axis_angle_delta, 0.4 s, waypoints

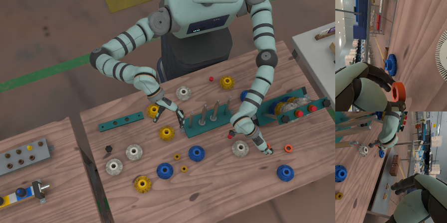R 590 -311 294, 53 -25 -81, 42 91 0, 81, tips 13 -10 103, 18 89 104, 3 90 105. L 719 97 48, -5 59 -81, -98 -18 -6, 30, tips 14 -24 104, 19 -66 105, 4 -67 105. Base. Camera 1052 -424 1525, -38 9 -92, 27 96 -1

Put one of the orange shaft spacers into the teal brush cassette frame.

right position: 0.0 -0.1 0.0; thumb: 0.0 0.0 0.0; index: 0.0 0.0 0.0
left position: -0.7 -8.5 10.2; rotation: -0.01 0.01 -1.00 24.6; gripper: 1.5; thumb: 0.2 -1.3 -0.4; index: -0.1 1.0 -0.2; middle: 0.0 0.0 0.0
base: 0.0 0.0 0.0
